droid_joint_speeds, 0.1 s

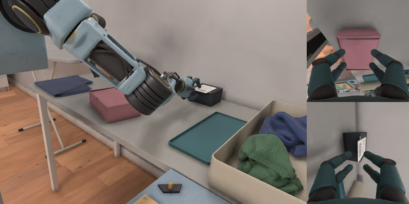R joints 38 33 -54 76 -17 -33 75, 701 -227 93, 94 0 -34, 34 0 94, 25, tips 19 -21 131, 19 21 131, -19 21 131, -19 -20 131. L joints 97 42 -108 107 103 -63 -137, 435 85 150, -5 -29 -96, 96 -27 3, 58, tips 18 37 131, 19 -37 131, -19 -37 131, -19 37 131. Torso joints 706. Base. Camera -135 -698 404, 71 60 -38, 66 -75 5

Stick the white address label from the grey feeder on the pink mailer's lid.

[-0.03, 0.05, 0.01, 0.08, -0.01, -0.02, 0.01, 0.77, 0.000, 0.000, 0.000, 0.000, 0.000, 0.000, 0.000, 0.000, 0.000, 0.000, 0.000, 0.000, 0.02, 0.01, 0.00, 0.06, -0.03, 0.00, 0.06, 0.48, 0.000, 0.000, 0.000, 0.000, 0.000, 0.000, 0.000, 0.000, 0.000, 0.000, 0.000, 0.000, 0.000, 0.000, 0.000, 0.00]
